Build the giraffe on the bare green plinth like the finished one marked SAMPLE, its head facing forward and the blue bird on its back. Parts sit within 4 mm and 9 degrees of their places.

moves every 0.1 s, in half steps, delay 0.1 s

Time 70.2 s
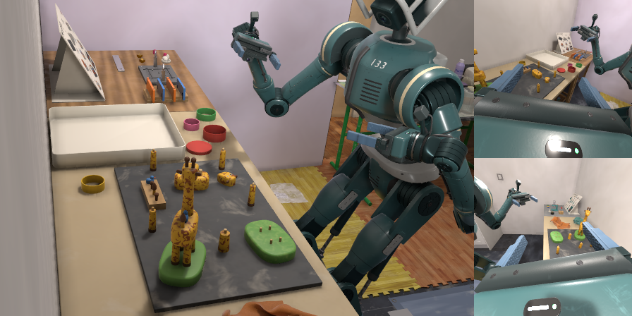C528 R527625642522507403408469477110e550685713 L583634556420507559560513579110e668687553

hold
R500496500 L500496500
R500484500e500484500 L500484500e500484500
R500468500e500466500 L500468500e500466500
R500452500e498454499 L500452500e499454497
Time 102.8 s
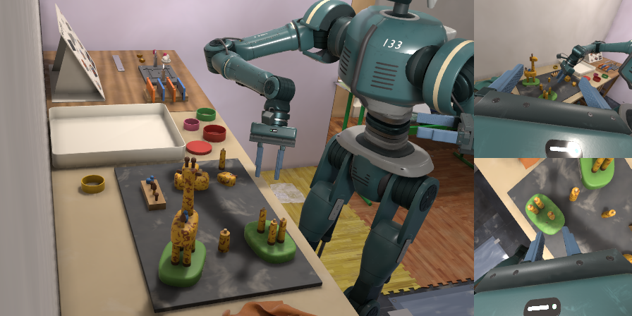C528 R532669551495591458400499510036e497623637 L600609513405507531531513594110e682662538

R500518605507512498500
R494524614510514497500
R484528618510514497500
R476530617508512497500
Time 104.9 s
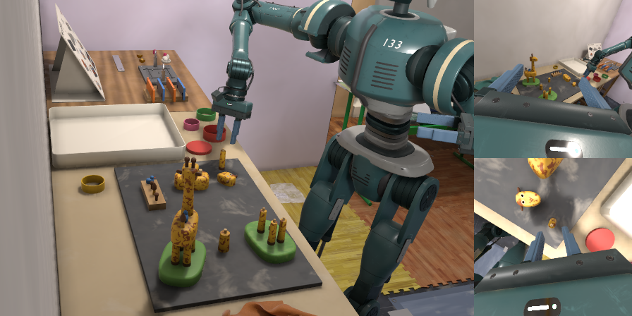C528 R507685628491597480409501542036e516605709 L600609513405507531531513594110e682661538

R497538486499500502500
R495550485
R494550489
R495542492
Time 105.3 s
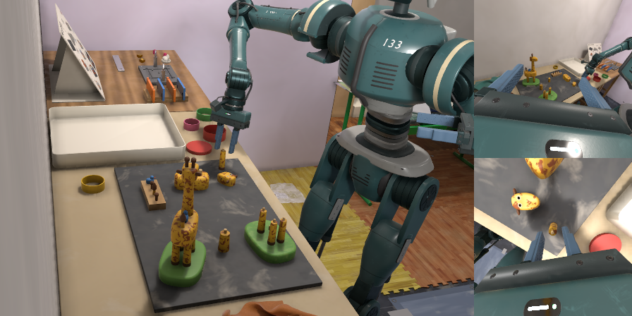C528 R506694625491597479409500542036e513608706 L600609513405507531531513594110e682661538

R498532493
R500516496
hold
R499500502
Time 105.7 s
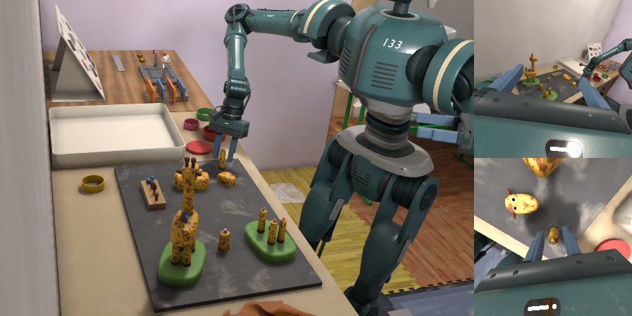C528 R506699624490597479409500542036e511612703 L600609513405507531531513594110e682661538

R499500502500498500464
hold
R500500500
hold
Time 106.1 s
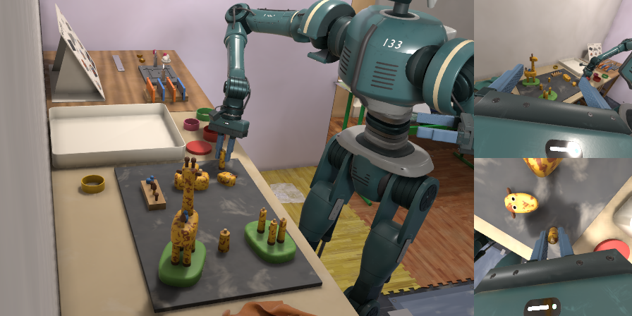C528 R506699624491597479409500541017e511612703 L600609513405507531531513594110e682661538

hold
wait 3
R501476498
R504454491500502500500
R512448470500506500500
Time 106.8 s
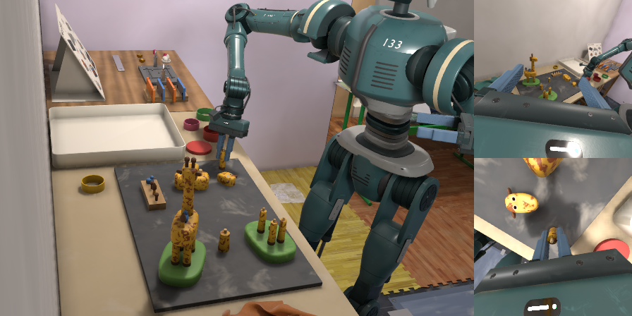C528 R506698624491597479409500542016e511611703 L600609513405507531531513594110e682662538

R522454444500508500500
R532470418500510500500e454530431
R540484404500514500500
R542490398500514500500
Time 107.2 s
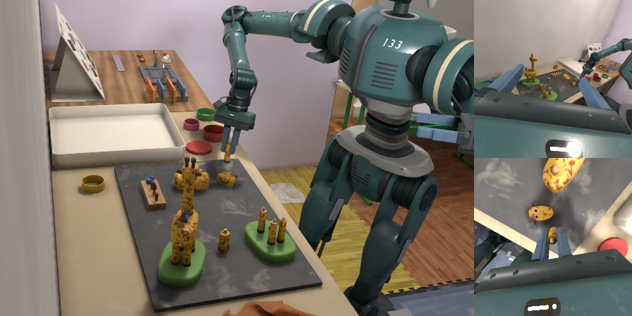C528 R510688614490597480411500546016e506613696 L600609513405507531531513594110e682662538

R543492396500514500500
R543490396500514500500
R542490398498514499500e480534374
R544490399498514499500e489524375
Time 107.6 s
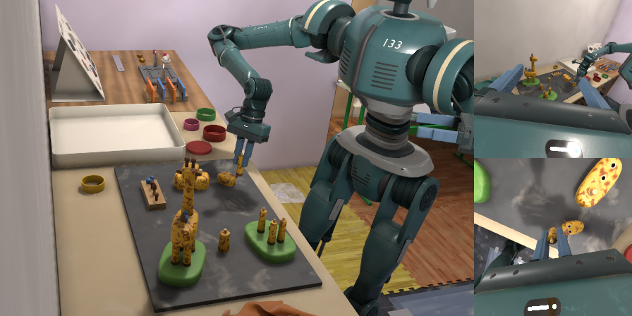C528 R519686592487598482417500555016e498624672 L600609513405507531531513594110e682662538

R544492397499514502500
R544492397499514502500
R544492397498514499500
R541490400498514499500
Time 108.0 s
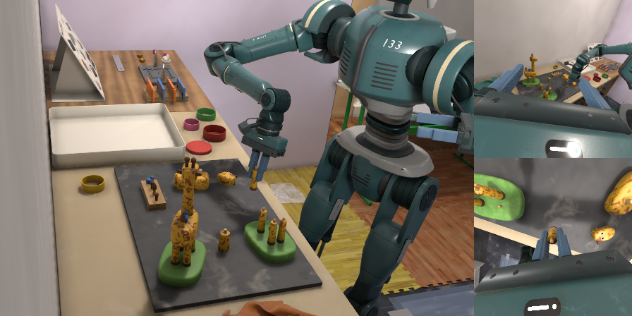C528 R528685571485597483423499564016e498629645 L600609513405507531531513594110e682662537

R540490402500514500500
R537494411500514500500
R531500426498514499500
R524510445
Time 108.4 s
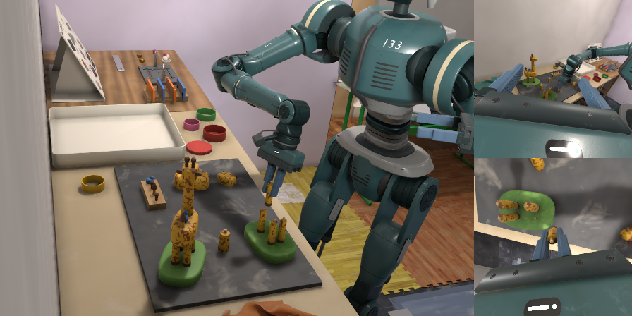C528 R537683551484598485430499571016e505631623 L600609513405507531531513594110e682662537

R518518460497504501500
R509514478
R503506493
hold
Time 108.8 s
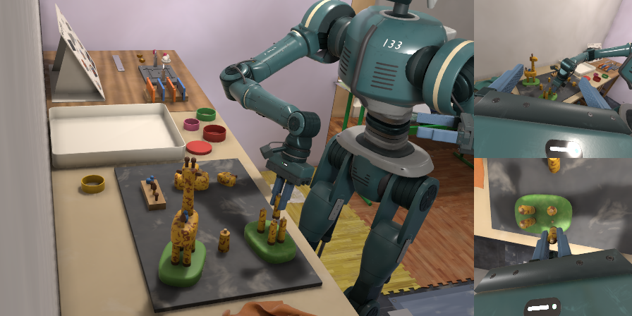C528 R540685542483597485433500575016e510633615 L600609513405507531531513594110e682662537

hold
R492504493
R484508487501500503500
R484510487
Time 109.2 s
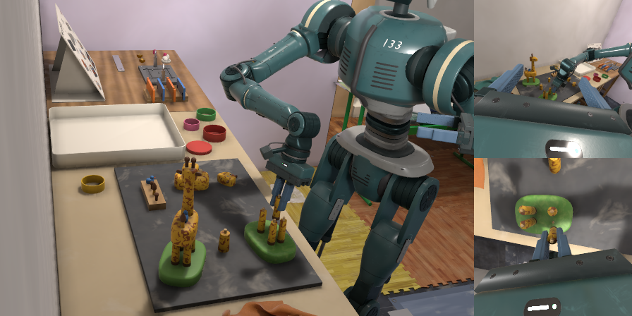C528 R540686542483597484433500574016e510633615 L600609513405507531531513594110e682662537

R488510491
R493510495
R496510499
R500510500
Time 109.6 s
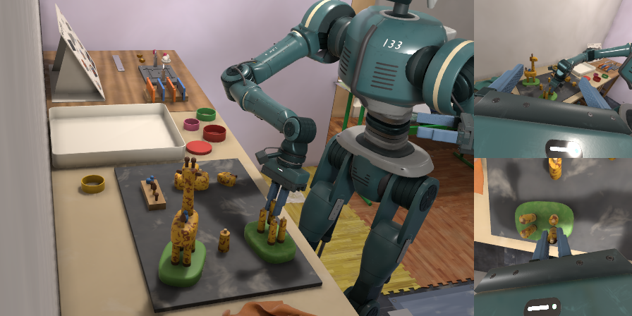C528 R537688539482597485433499574016e511633614 L600609513405507531531513594110e682662537

R500512500
R500514500
R500514500
R500512500
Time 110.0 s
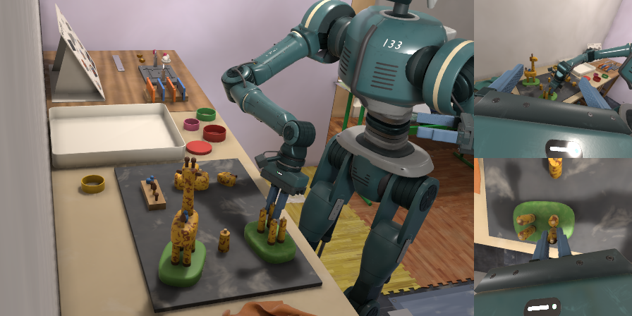C528 R537691539482597485433499574016e511634614 L600609513405507531531513594110e682662537

R500512500
R500508500
hold
hold
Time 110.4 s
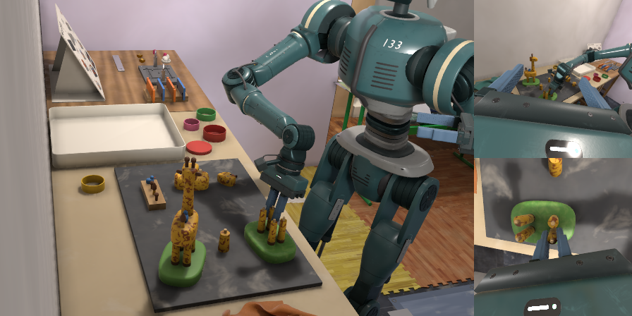C528 R537693539482597485433499574016e512635614 L600609513405507531531513594110e682662537

R500504500500500500511
hold
hold
hold
hold
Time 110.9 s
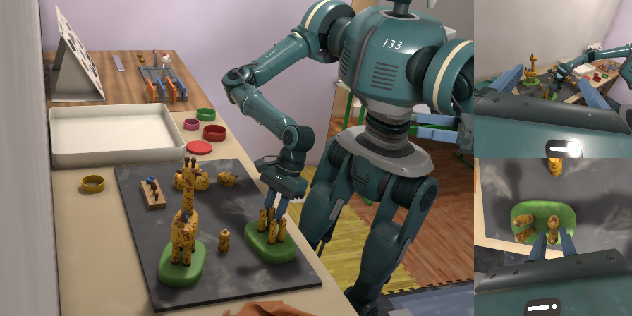C528 R537693539482597485433499574027e512635614 L600609513405507531531513594110e682662537

hold
R500476500
R500450500
R497424501
R495414502
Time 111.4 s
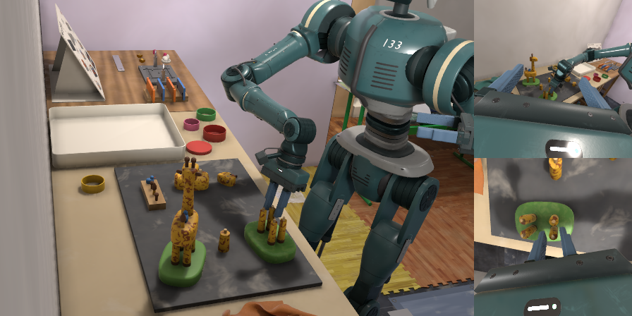C528 R537686539482597484433499574027e511633614 L600609513405507531531513594110e682662537

R492412503
R492420503500500500540
R489430506500500500540
R484438507500502500540
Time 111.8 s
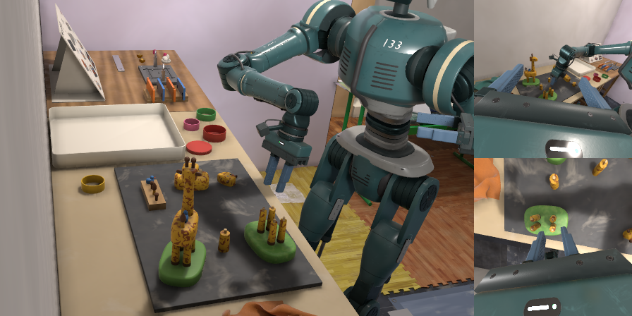C528 R536669540481597484433499574036e508625613 L600609513405507531531513594110e682662537

R479442511500504500536
R470446516500508500500
R455460523500512500500
R441478531500518500500
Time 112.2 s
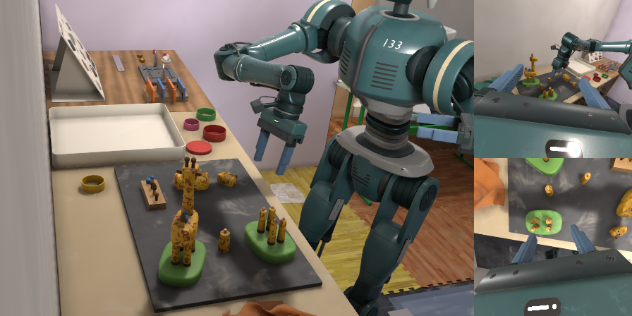C528 R531658542481597484435500576067e505619615 L600609513405507531531513594110e682662537

R429510539500520500500
R422534547499520502500
R419552559499520502500
R422558568499520502500
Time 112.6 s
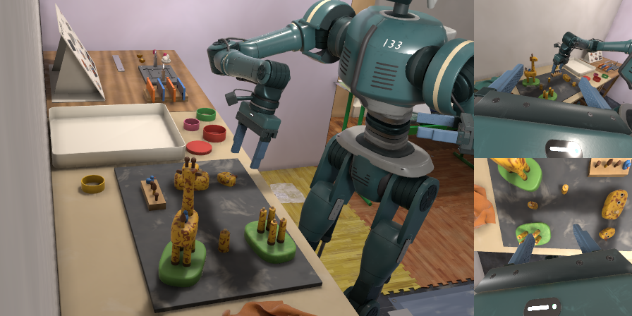C528 R515660552478597487448500585076e499620625 L600609513405507531531513594110e682662537

R432560574499520502500
R442558576499520502500
R454552574499520502500
R461548573499520502500
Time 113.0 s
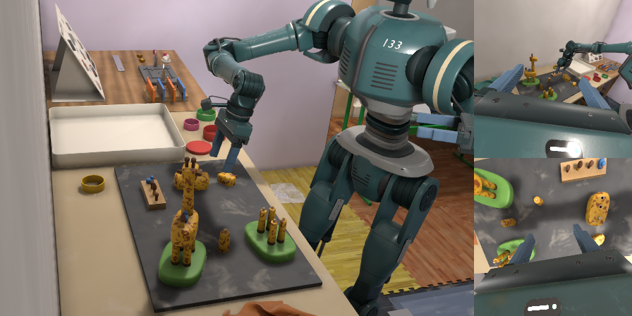C528 R501672567476596490461500592076e496624643 L600609513405507531531513594110e682662537

R464546576499520504500
R465548579499520502500
R468550582501520503500
R471548581501518503500e509496570
